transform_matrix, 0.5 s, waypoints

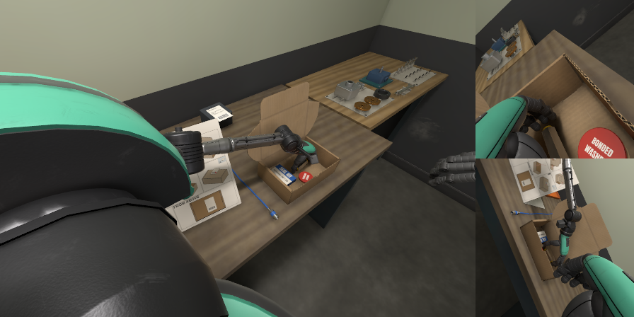R 588 -99 247, 29 16 -94, -29 95 8, 88, tips 15 -4 124, 21 98 126, 4 98 125, -12 99 122, -28 99 105. L 611 264 22, 7 -1 -100, -98 16 -7, 85, tips 15 2 124, 21 -96 125, 4 -100 125, -12 -94 122, -27 -94 107. Base. Head 46 46. Camera 60 58 614, 48 50 -72, 72 -70 -1
right matrix: -0.911 -0.289 0.293 0.588 -0.250 0.954 0.165 -0.099 -0.327 0.077 -0.942 0.247; gripper: 0.088; thumb: 0.015 -0.004 0.124; index: 0.021 0.098 0.126; middle: 0.004 0.098 0.125; ring: -0.012 0.099 0.122; little: -0.028 0.099 0.105
left matrix: -0.165 -0.984 0.067 0.611 -0.986 0.164 -0.011 0.264 0.000 -0.067 -0.998 0.022; gripper: 0.085; thumb: 0.015 0.002 0.124; index: 0.021 -0.096 0.125; middle: 0.004 -0.100 0.125; ring: -0.012 -0.094 0.122; little: -0.027 -0.094 0.107
base: 0.000 0.000 0.000
head: 0.800 0.799

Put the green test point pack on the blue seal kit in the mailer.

right thumb: 0.015 -0.005 0.124; middle: 0.004 0.099 0.125; ring: -0.013 0.098 0.122; little: -0.028 0.098 0.106
left matrix: -0.165 -0.984 0.067 0.612 -0.986 0.164 -0.011 0.264 0.000 -0.068 -0.998 0.055; gripper: 0.082; thumb: 0.015 0.001 0.124; index: 0.021 -0.095 0.125; middle: 0.004 -0.095 0.125; ring: -0.012 -0.095 0.122; little: -0.028 -0.096 0.106
